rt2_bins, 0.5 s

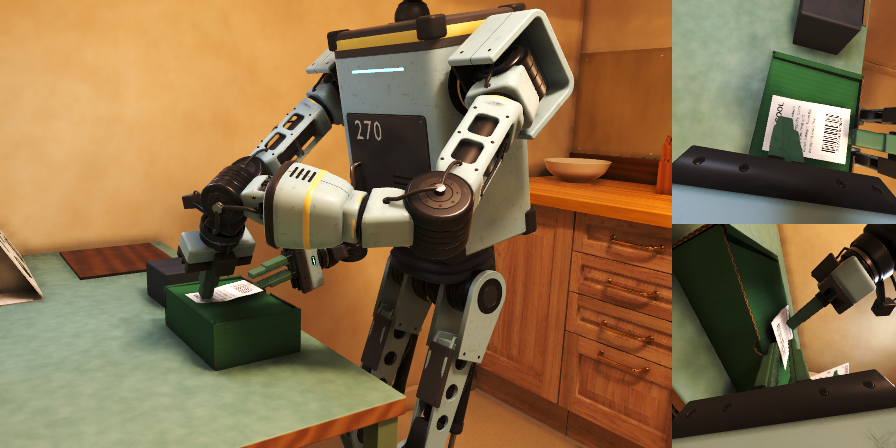R 391 37 894, 97 3 -25, 25 1 97, 14. L 490 45 891, 1 -51 -86, -100 -2 0, 0. Base. Camera 849 1014 1205, -53 -83 -19, -84 54 2

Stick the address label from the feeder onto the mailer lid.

0 112 127 130 128 128 128 223 128 128 128 128 128 128 255 128 128 128
